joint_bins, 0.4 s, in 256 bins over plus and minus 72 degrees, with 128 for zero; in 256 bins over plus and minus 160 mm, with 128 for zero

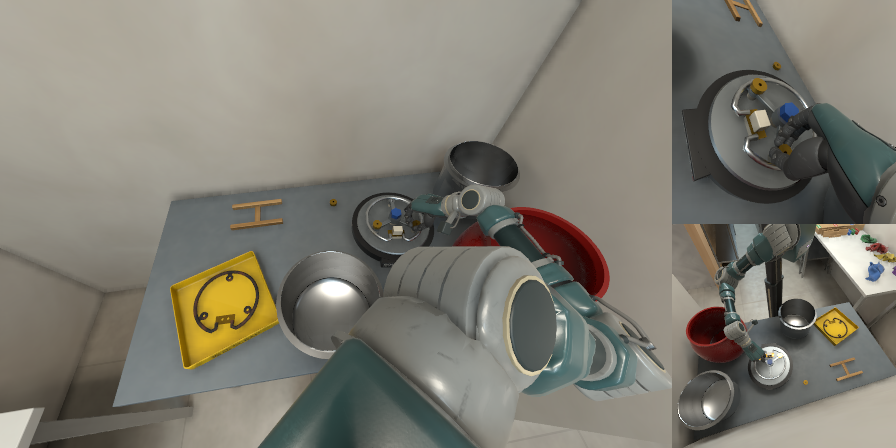R joints -51 28 54 104 76 -55 -39, 199 -533 101, 1 0 -100, 100 -7 1, 7, tips 24 40 122, 23 59 124, 6 66 126, -10 43 56, -22 41 51. Torso joints 774. Base. Head -48 56. Camera 98 -57 733, 37 -41 -83, -74 -67 0

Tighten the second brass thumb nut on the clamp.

128 128 128 130 127 128 130 82 127 115 130 129 137 129 128 139 129 128 126 134 128 126 132 128 128 128 128 128 128
